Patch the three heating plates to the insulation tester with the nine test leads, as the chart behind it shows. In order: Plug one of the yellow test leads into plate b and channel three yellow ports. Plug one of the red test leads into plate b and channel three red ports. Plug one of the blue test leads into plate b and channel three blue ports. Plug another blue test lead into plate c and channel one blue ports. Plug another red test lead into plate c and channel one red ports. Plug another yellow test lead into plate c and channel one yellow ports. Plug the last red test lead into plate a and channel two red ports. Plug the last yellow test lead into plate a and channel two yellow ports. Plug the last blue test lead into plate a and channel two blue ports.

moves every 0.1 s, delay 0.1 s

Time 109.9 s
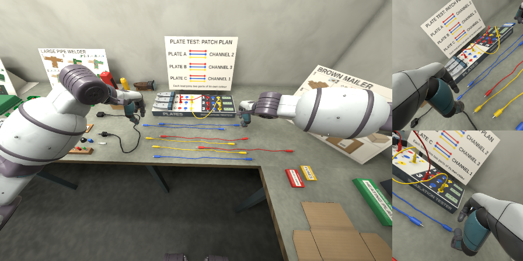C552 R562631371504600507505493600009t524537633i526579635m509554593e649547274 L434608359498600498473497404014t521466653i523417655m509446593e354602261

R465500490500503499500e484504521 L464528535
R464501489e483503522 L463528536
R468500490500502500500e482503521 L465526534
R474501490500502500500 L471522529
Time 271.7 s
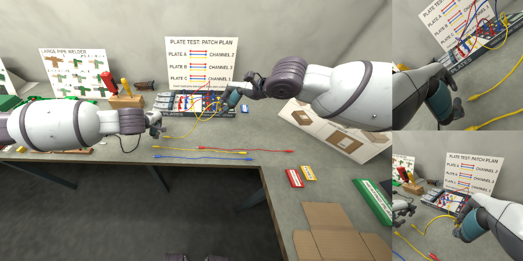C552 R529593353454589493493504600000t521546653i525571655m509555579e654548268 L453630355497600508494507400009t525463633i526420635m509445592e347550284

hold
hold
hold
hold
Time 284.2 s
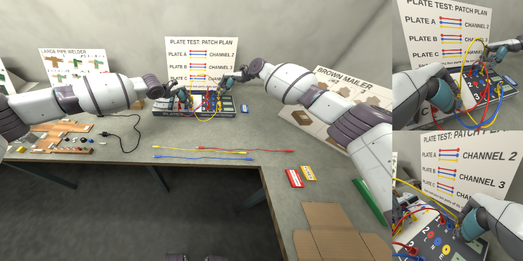C552 R541622424449584482472504596000t521546653i525571655m509555579e617569302 L495623398558581491489497401000t521456653i524430654m509444578e370559307

hold
hold
hold
hold
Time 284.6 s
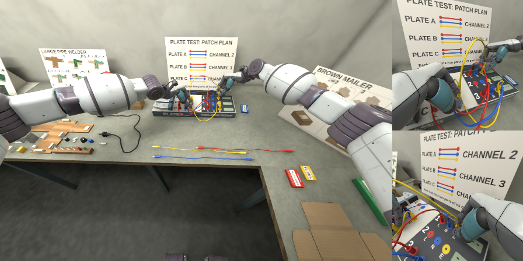C552 R541622424449584482472503596000t521546653i525571655m509555579e617569302 L495623398558581491489497401000t521456653i524430654m509444578e370559307

R500504500 L501505500
R500507500 L501508500
L500508500
hold
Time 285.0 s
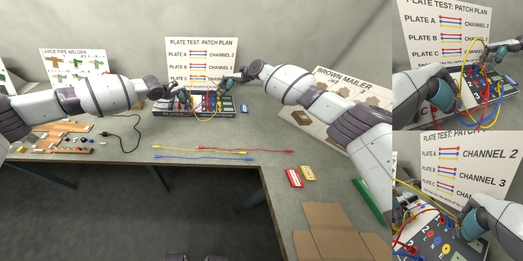C552 R541623424449584482472503596000t521546653i525571655m509555579e616570303 L495624398558581491488497401000t521456653i524430654m509444578e370559308

hold
hold
hold
hold
R500503501 L501504500
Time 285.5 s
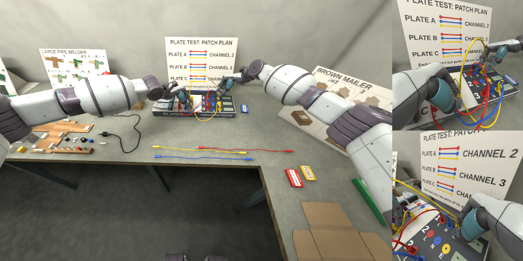C552 R541623424449584482472503596000t522546653i525571655m509555579e616570303 L495624398558581491489497401000t521456653i524430654m509444578e370559308

R500501501 L501501500
hold
R500501500
hold
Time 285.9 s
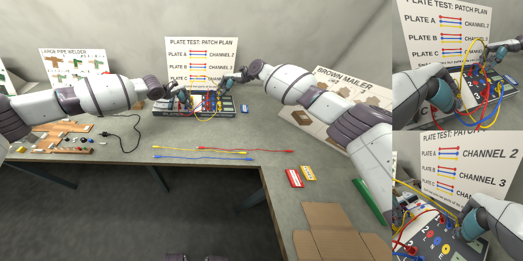C552 R541623424449584482472503596000t521546653i525571655m509555579e616570302 L495624398558581491489497401000t521456653i524430654m509444578e370559307

hold
L500502500
Rt502522492i503477491m500501500 Lt503479493i504521492
Rt502523491i503476490 Lt503478492i504522491
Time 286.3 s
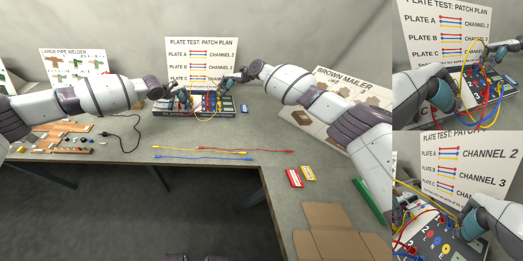C552 R541623424449584482472503596000t521546653i525571655m509555579e617570302 L495624398558581491489497401000t521456653i525430654m509444578e370559307

Rt503524491 Lt503477492i503523491
hold
hold
hold
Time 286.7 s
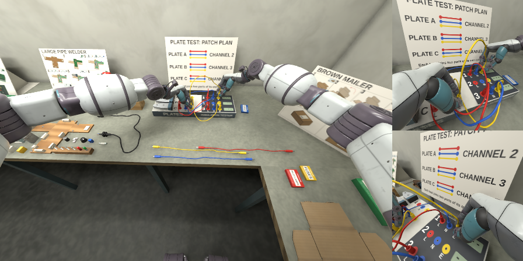C552 R541623424449584482472503596000t520546653i524571655m509556579e617570302 L495623398558581491489497401000t520456653i524430655m509444578e370559307

R500506500 L500507500
R500510501 L500511500
R500514501 L499515500
R501515501 L499517500e502504501
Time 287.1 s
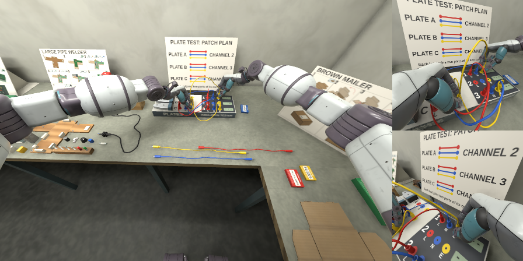C552 R541624425449584482472503596000t521546653i524571655m509556579e616571303 L495625399559581491489498401000t520456653i524430655m509444578e371560308

R501515500 L500516500
L500515500
hold
L500514500
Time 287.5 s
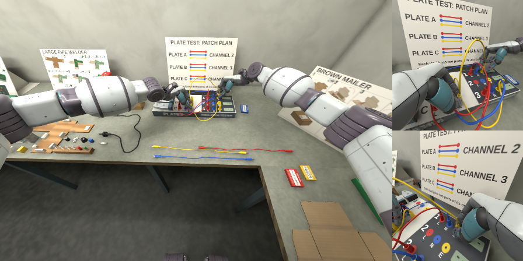C552 R541626425449584483472503596000t521546653i524571655m509556579e616572303 L495625399559580492489498401000t521456653i524430655m509444577e371560308

hold
hold
R501504501 L500507500
R501500501 L500500500
R501499501 L501499500
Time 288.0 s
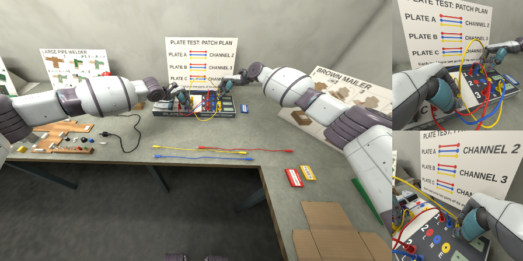C552 R541625424449584482472503596000t521546653i524571655m509556579e616571302 L495625398558581491489497401000t520456653i524430655m509444577e370559307

Lt504476491i505524490
hold
hold
R501500501
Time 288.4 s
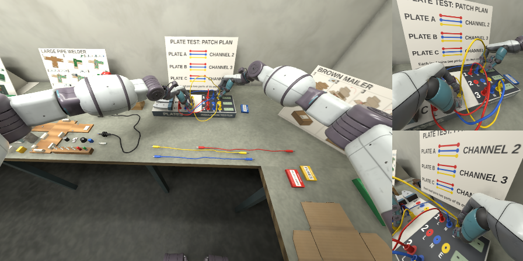C552 R541625424449584482472504596000t520546653i524571655m509556579e616571302 L495624398558581491489497401000t518452651i535433655m509444578e370559307

L501501501
Lt506480493i493519491
Lt506486496i492513494m500501504
Lt505498500i492502498m500501507
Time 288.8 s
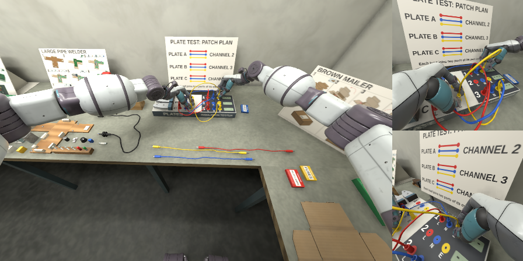C552 R541625424449584482472504596000t520546653i524571655m509556579e616571302 L495624398558581490488496401000t515453651i529432655m509444579e370559307

Lt506507502i495493500m500501509
Lt507508501i497491500m500500508
Lt505507501i498492500m500499510
Li499496500m500498508
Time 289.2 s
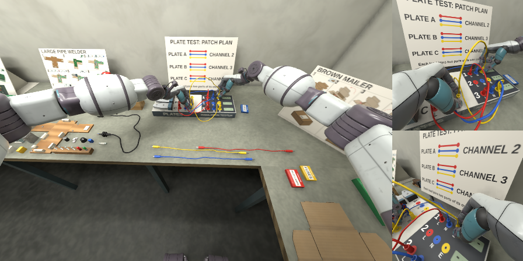C552 R541625424449584482472504596000t520546653i524571655m509556579e616571302 L495624398558581491489497401005t521460653i524424655m509445586e370559307

Lt500501500i500499500m500499507
Li500501500m500500507
Lm499500507
hold
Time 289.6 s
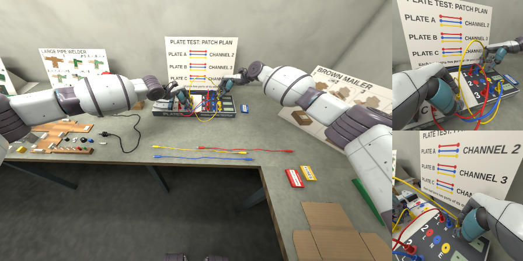C552 R541625424449584482472504596000t520546653i524571655m509556579e616571302 L495624398558581491489497401007t522462653i523422655m509446593e370559307

hold
hold
L499501500m500499503
L499498500
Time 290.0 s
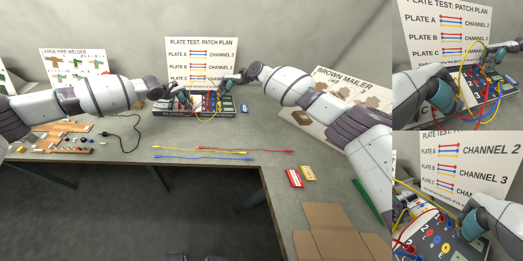C552 R541625424449584482472504596000t520546653i524571655m509556579e616571302 L495624398558581491489497401007t522462653i523422655m508446595e370559307

hold
Lm500499502
hold
Lm500499501
hold
Lt499498500i500503500m500499498
Lt499496500i500504500m500499498
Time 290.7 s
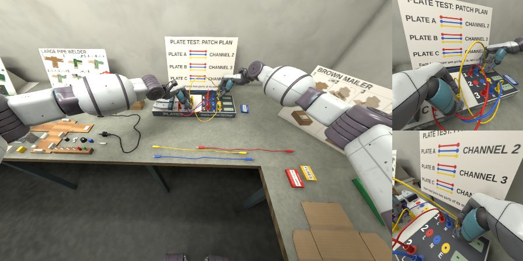C552 R541625424449584482472504596000t520546653i524571655m509556579e616571302 L495623398558581491489497401007t522462653i523422655m508446595e370559307

Li501504500
Lt500496500i501505500
Lt500496500
L500500500i499500500
